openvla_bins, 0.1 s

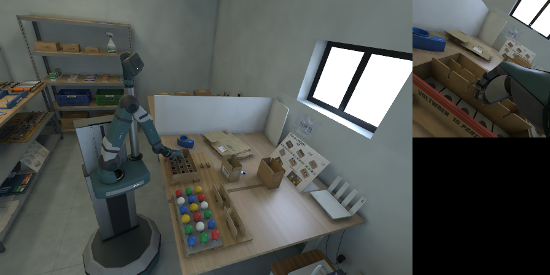R -215 166 1460, -3 67 74, 92 -28 29, 0, tips 16 40 124, 24 54 125, 7 52 125. Base. Camera 1761, 10 -86 -51

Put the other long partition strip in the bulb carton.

129 128 128 127 127 129 0 128 128 128 128 128 128 128 128 128 128 128 128
